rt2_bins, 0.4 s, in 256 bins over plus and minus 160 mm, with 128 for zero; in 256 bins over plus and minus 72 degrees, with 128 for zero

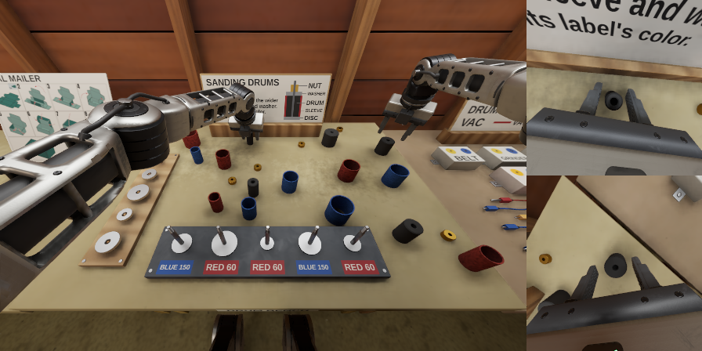R 632 -440 922, 20 -15 -97, -61 -79 0, 61. L 690 49 869, 45 -6 -89, -13 -99 0, 43. Base. Head 0 47. Camera 120 0 1259, 68 0 -73, 0 -100 0

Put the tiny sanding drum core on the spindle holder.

0 128 128 128 128 128 128 114 127 128 132 128 128 128 209 128 128 128 128 128
